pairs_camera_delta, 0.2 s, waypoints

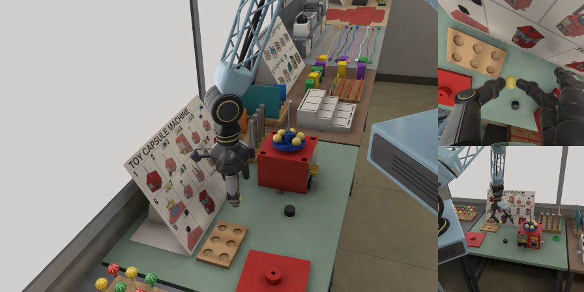R 45 135 1105, 12 85 51, 5 -52 85, 20, tips 0 -23 175, 30 95 176, 0 20 177, -30 95 176. Camera 785, -7 -85 -52

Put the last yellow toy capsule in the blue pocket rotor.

position x=+20 y=-27 z=+9 rotation rx=-0.5 ry=-6.9 rz=-6.9 grip=-15 thumb thumb_x=+0 thumb_y=+24 thumb_z=-11 index index_x=+0 index_y=-1 index_z=+0 middle middle_x=+0 middle_y=-38 middle_z=-20 ring ring_x=+0 ring_y=-1 ring_z=+0
